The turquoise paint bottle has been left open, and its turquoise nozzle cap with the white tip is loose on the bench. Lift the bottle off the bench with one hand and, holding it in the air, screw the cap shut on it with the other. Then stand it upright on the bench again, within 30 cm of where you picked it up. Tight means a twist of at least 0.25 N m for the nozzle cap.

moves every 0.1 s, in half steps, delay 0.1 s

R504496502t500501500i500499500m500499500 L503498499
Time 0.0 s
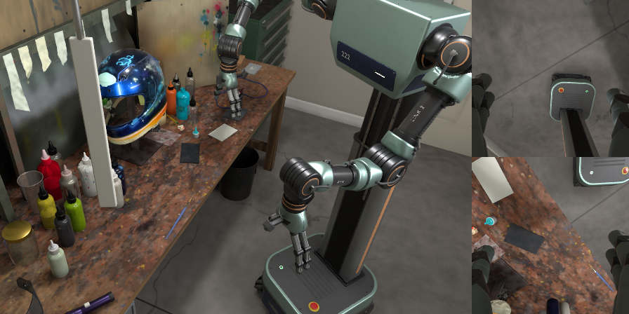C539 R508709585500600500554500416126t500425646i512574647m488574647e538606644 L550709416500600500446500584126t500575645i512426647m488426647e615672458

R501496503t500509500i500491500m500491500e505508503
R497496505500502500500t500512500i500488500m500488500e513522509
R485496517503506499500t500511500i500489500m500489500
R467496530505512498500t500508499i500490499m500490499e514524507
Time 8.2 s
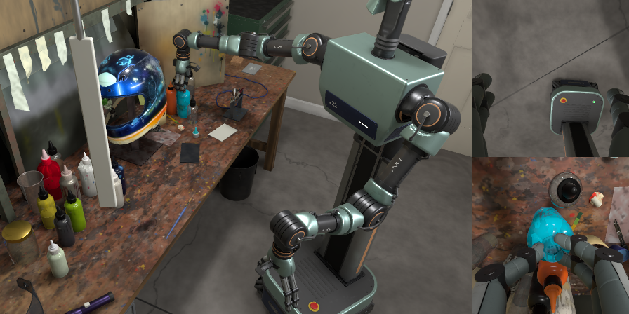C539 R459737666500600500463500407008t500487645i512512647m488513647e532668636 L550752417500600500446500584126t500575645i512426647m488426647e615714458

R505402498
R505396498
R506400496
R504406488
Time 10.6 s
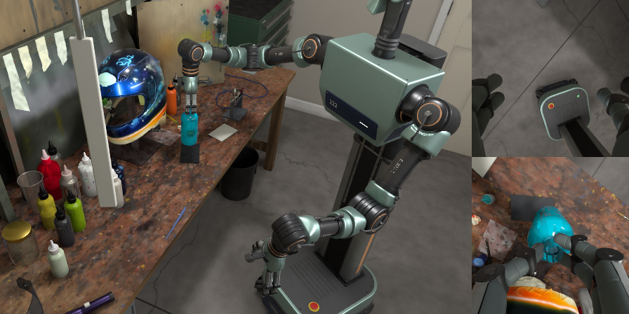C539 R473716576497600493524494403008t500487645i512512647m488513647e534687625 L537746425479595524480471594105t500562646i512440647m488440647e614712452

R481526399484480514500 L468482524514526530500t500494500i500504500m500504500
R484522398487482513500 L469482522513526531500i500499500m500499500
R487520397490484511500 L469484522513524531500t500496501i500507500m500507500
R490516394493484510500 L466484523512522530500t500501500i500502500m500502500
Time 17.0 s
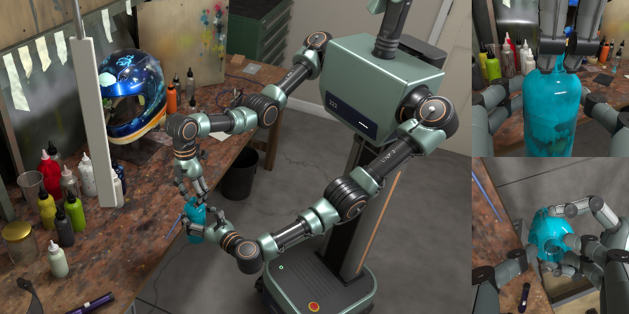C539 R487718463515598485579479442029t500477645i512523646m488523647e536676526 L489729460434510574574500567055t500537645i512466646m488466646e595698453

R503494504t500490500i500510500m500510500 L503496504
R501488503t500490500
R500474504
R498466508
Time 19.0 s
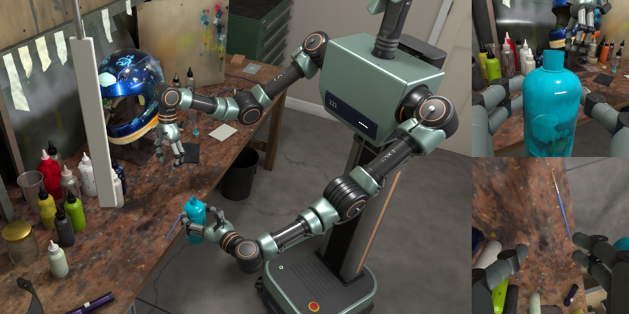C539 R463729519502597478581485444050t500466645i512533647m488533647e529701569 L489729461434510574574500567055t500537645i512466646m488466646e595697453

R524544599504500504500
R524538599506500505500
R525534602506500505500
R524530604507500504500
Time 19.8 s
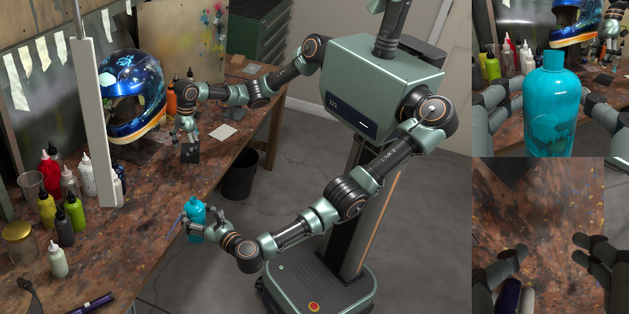C539 R471744562496599486582495444050t500466645i512533647m488533647e541703613 L489729461434510574574500567055t500537645i512466646m488466646e595697453

R515522608507498499500
R513524607508498497500
R513524607508500497500
R513524607506500496500
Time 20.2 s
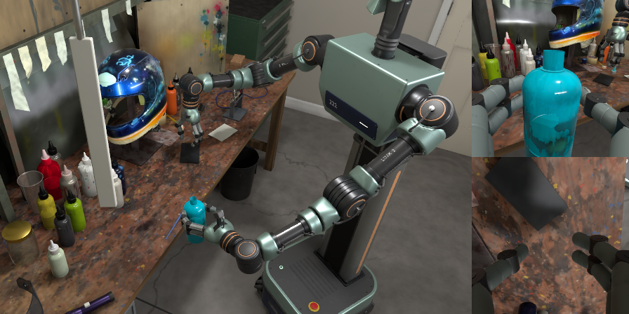C539 R474750584498600492583498445050t500466645i512533647m488533647e544691631 L489729461434510574574500567055t500537645i512466646m488466646e595697453

R513526607504498496500
R513528607504498496500
R514526606505498498500
R513522603506500501500
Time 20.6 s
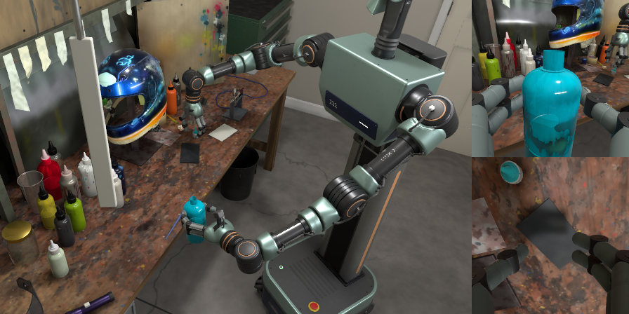C539 R476756606501600496584497445050t500466645i512533647m488533647e546676643 L489729461434510574574500567055t500537645i512466646m488466646e595697453

R510516592506500501500
R506510577504498500500
R504504549504498502500
R504500527
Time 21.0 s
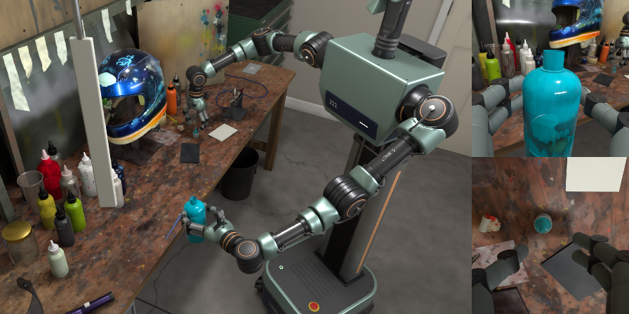C539 R477760624500600499584499446050t500466645i512533647m488533647e545665646 L489729461434510574574500567055t500537645i512466646m488466646e595697453

hold
R505496503
hold
hold
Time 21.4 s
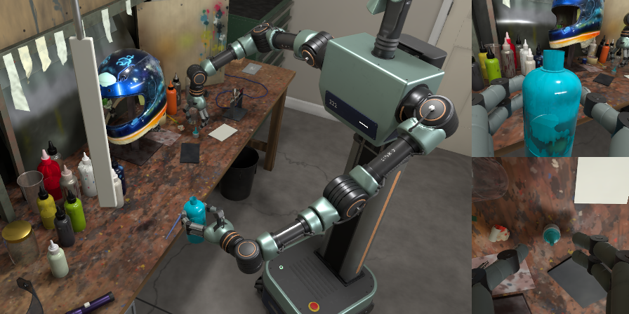C539 R477760626500600500584500446050t500466645i512533647m488533647e545664647 L489729461434510574574500567055t500537645i512466646m488466646e595697453

hold
hold
hold
R506494496
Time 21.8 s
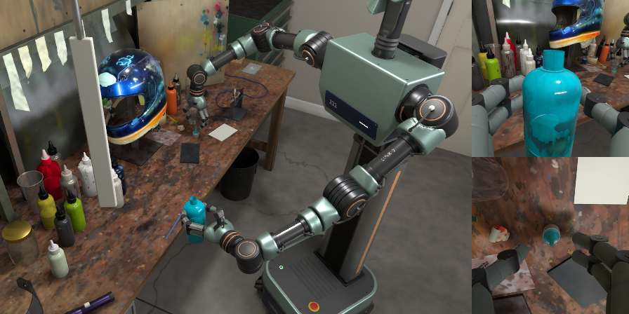C539 R477760626500600500584500446050t500466645i512533647m488533647e545664647 L489729461434510574574500567055t500537645i512466646m488466646e595697453

hold
hold
hold
R504498500
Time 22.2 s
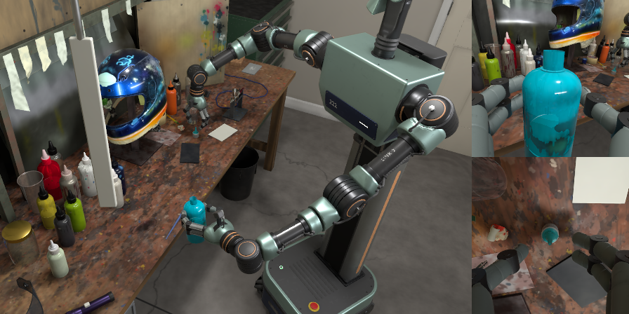C539 R477760626500600500584500446050t500466645i512533647m488533647e545663647 L489729461434510574574500567055t500537645i512466646m488466646e595697453

R504502502
R502510501
R502518501t500504500i500496500m500496500
R503530499t500505500i500495500m500495500
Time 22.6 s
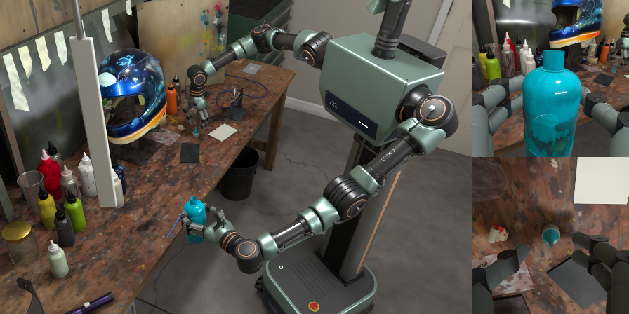C539 R477762626500600500584500446049t500466645i512532647m488532647e546669646 L489729461434510574574500567055t500537645i512466646m488466646e595697453

R503538499t500505500i500495500m500495500
R503540499t500505500i500495500m500495500
R504536500t500505500i500495500m500495500
R504526500t500505500i500495500m500495500
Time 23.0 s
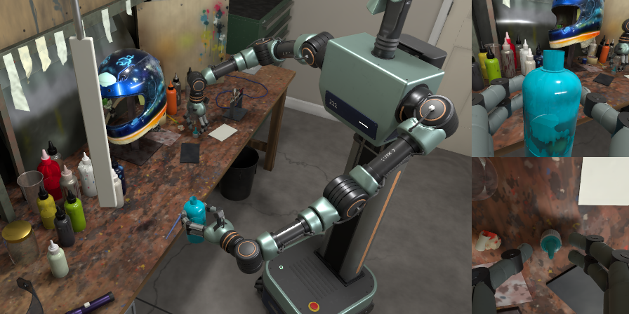C539 R477770626500600500584500446038t500472645i512527647m488527647e549681642 L489729461434510574574500567055t500537645i512466646m488466646e595697453

R503516499t500505500i500495500m500495500
R503506499t500505500i500495500m500495500
Rt500505500i500495500m500495500
Rt500505500i500495500m500495500
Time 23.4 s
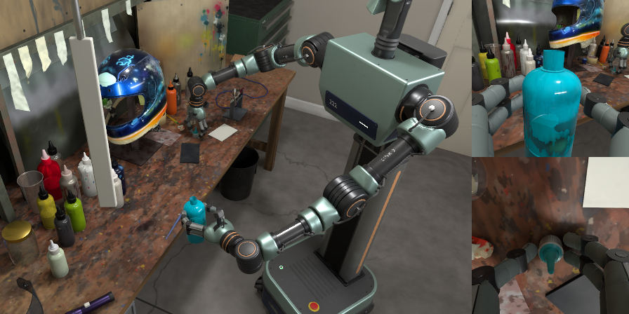C539 R477773626500600500584500446026t500478645i512521647m488521647e550684641 L489729461434510574574500567055t500537645i512466646m488466646e595697453

Rt500505500i500495500m500495500
Rt500505500i500495500m500495500
Rt500501500i500499500m500499500
Rt500513494i500490496m500490496
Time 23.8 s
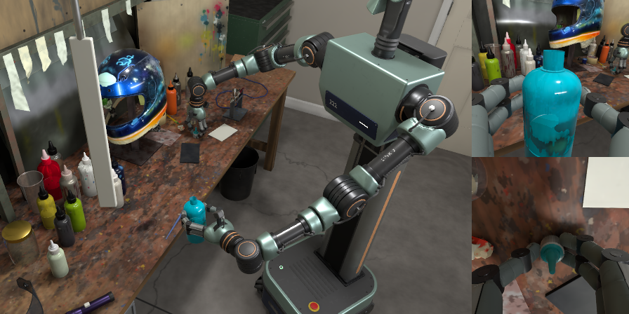C539 R477773626500600500584500446019t500481646i512518647m488518647e550684641 L489729461434510574574500567055t500537645i512466646m488466646e595697453

Rt500526487i500480491m500480491
Rt500534480i500473487m500473487
Rt500532481
Rm500473487
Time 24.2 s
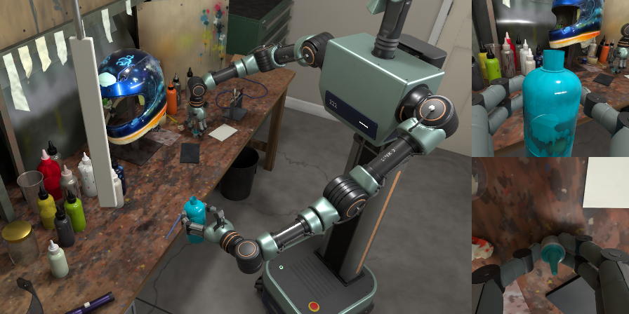C539 R477773626500600500584500446015t500484644i512516646m488516646e550684641 L489729461434510574574500567055t500537645i512466646m488466646e595697453

R503492499i500474488
R503484499t500530483
R502468501
R504456497
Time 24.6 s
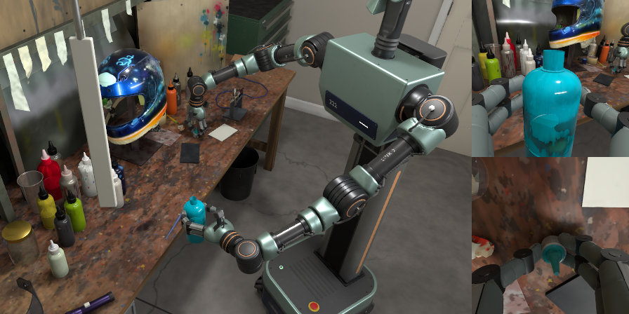C539 R477770626500600500584500446014t500485644i512516646m488517646e549681642 L489729461434510574574500567055t500537645i512466646m488466646e595697453

R504452484498496499500
R502454465496494498500
R498462441496490500500
R497468420493484501500
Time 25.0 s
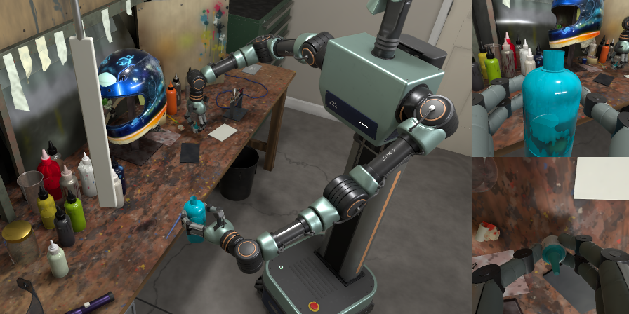C539 R477763621500600498586499448014t500485644i512516646m488517646e547674644 L489729461434510574574500567055t500537645i512466646m488466646e595697453

R497468403490480502500
R497466398492480503500
R498464396491480504500
R500464397491480504500
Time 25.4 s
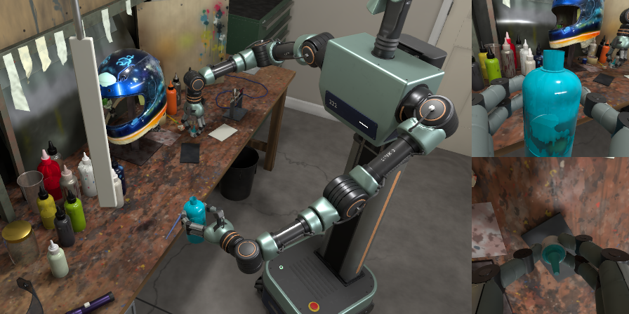C539 R475757601499600493592498460014t500485644i512516646m488517646e546683639 L489729461434510574574500567055t500537645i512466646m488466646e595697453

R500464397489478504500
R500466397489478504500
R499466394489478504500
R498468396490480502500
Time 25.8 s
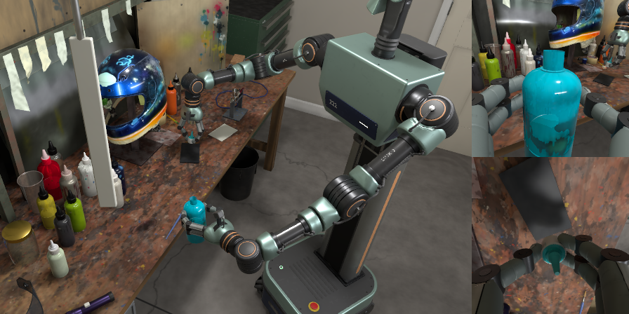C539 R475750580498599486597498475014t500485644i512516646m488516646e544695627 L489729461434510574574500567055t500537645i512466646m488466646e595697453

R497468398490480502500
R496468397490480502500
R495466399490480502500
R493466398490480502500
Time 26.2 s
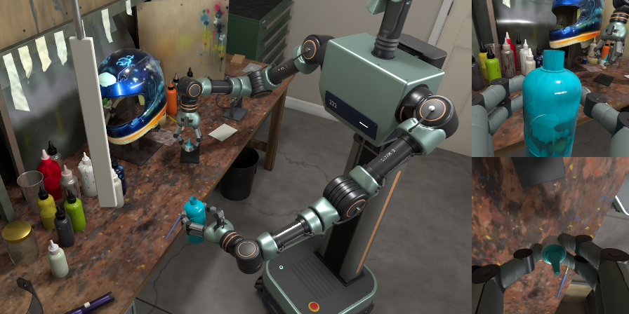C539 R473744558500598479599498490014t500485644i512516646m488516646e540704609 L489729461434510574574500567055t500537645i512466646m488466646e595697453

R491464397490478502500
R490464399490478502500 L504496500498500499500
R491460397491478500500 L504496500499500497500
R492460400491480500500i500474487m500472486 L507496499497500496500
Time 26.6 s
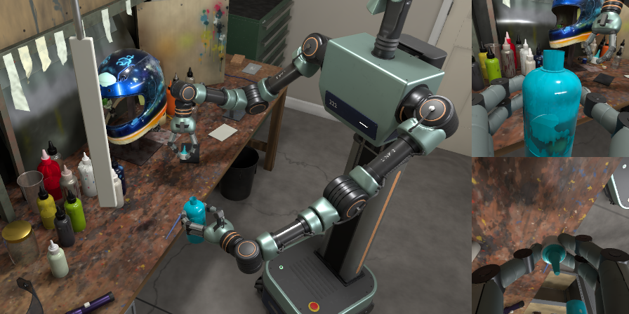C539 R471737537503596472600498506014t500485644i512516646m488516646e535706587 L489729461434511574574500567055t500537645i512466646m488466646e595697453

R493458398491480500500
R493458398493480501500 L506496501496500498500
R496456400493478501500
R500456402493478501500 L504494500499500497500
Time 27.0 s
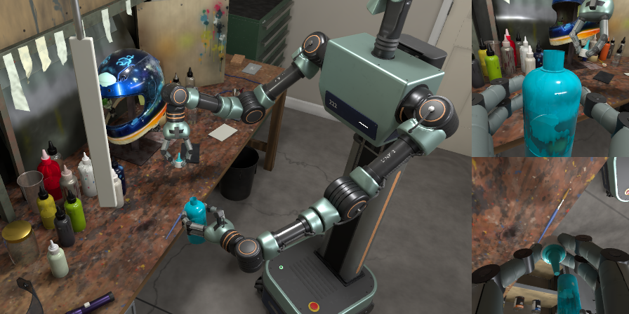C539 R469728515508594468598499521014t500485644i512516646m488516646e530701567 L490729461434514574574499567055t500537645i512466646m488466646e596699454

R504454402496478500500
R512452401496478498500 L504494500498500499500
R521452401496478498500
R528454404496478498500
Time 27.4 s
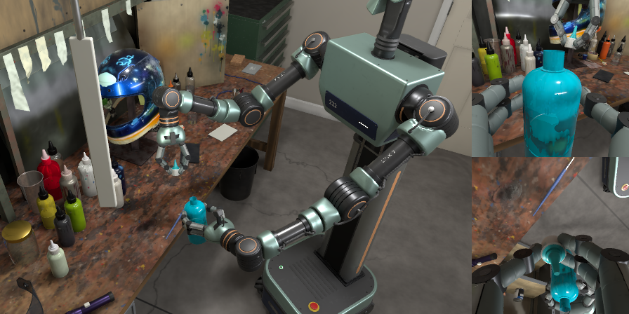C539 R470720495515593466593498536014t500485644i512516646m488516646e527690550 L490729460434515574574499567055t500537645i512466646m488466646e597699454

R536452406499476497500
R542452411501476498500 L504496502
R546456418501478498500
R546464431501480498500
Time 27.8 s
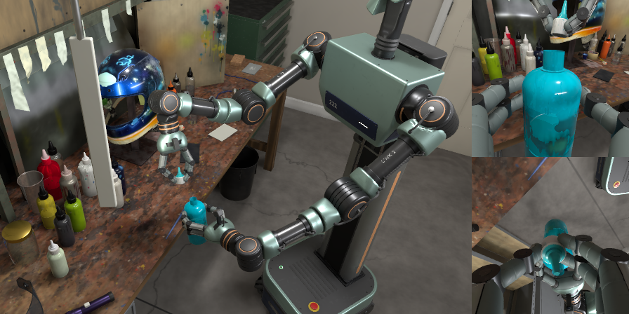C539 R478710475522593469586497551014t500485644i512516646m488516646e528678536 L490729460434515574574499567055t500537645i512466646m488466646e597699454

R537478453501486498500
R526494470500492500500
R516510486500496500500
R513516491
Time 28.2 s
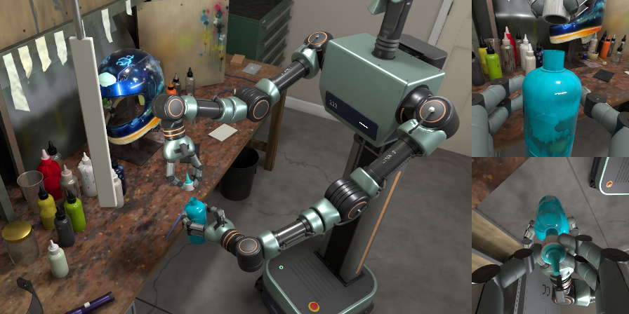C539 R484707466526593472581496559014t500485644i512516646m488516646e530673531 L490729460434515574574499567055t500537645i512466646m488466646e597699454

R510518494
R509514496
R507508499
hold
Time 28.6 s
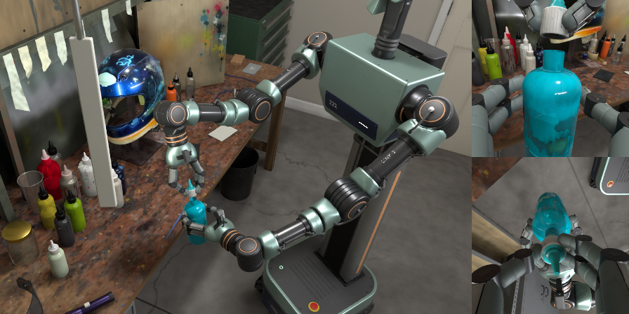C539 R485711464526593472580495559014t500485644i512516646m488516646e531675530 L490729460434515574574499567055t500537645i512466646m488466646e597699454

Rt500529484
hold
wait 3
R502498505
hold
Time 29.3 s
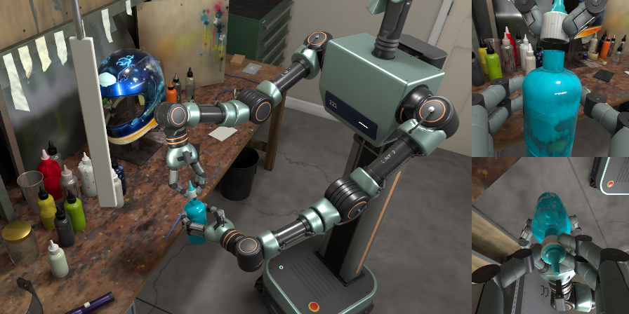C539 R485711464526593472580495559014t500485644i512516646m488516646e531675530 L490729460434515574574499567055t500537645i512466646m488466646e597699454

hold
hold
R504502502
R504508502
